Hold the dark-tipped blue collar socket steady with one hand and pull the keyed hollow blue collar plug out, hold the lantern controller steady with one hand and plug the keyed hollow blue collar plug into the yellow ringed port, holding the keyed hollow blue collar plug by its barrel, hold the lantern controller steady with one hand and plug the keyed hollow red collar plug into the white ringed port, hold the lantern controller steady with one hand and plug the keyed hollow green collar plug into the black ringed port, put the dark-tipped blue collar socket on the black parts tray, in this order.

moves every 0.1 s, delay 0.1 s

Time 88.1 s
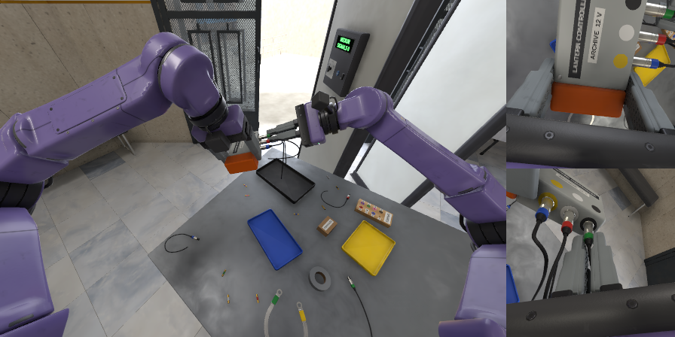C544 R511567347413544521485435574009e615576282 L494571329537590522593466485072e400552291 E500544

hold
hold
hold
hold
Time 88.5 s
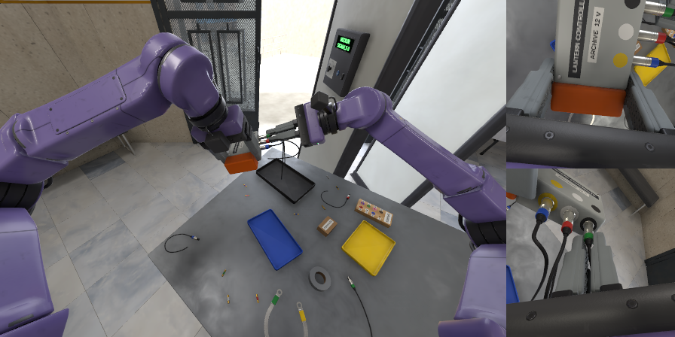C544 R510567347413544521485435574009e615576283 L494571329537590522593466485072e400552291 E500544

R495503500 L504497499502505498500
R497502500 L503498499501503499500
R499501500 L501498499501502499500
R500500500 L500499499501501500500
hold
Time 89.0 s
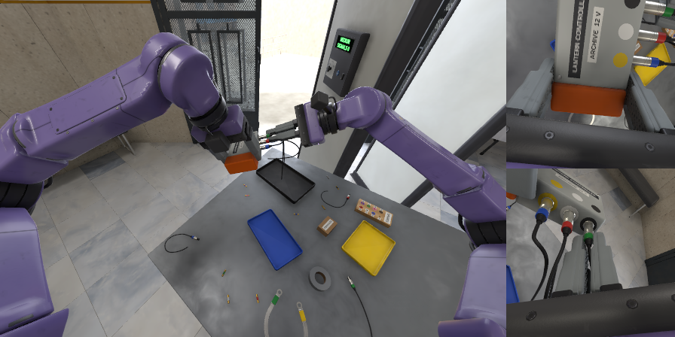C544 R510567347413544521485435574009e615576283 L494571329537590521593466484072e400552291 E500544

R501500500 L499499500500500500500
R501500500501501500500
hold
hold
R501499500500500500500
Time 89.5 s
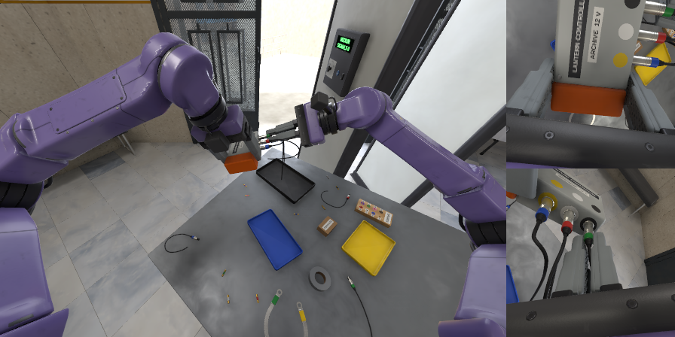C544 R511567347413544521485435574009e615576282 L494571329537590521593466484072e400552291 E500544

hold
hold
R500500500500500500510
R500500500500500500506
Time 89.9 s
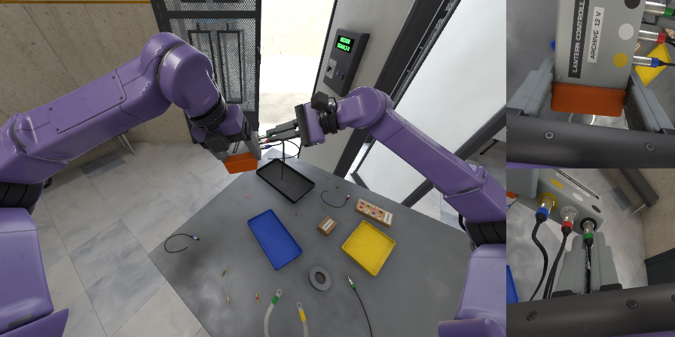C544 R511567347413544521485435574011e615576283 L494571329537590521593466484072e400552291 E500544

R500500499 L500499499
R502499499
R507498499
R513498500
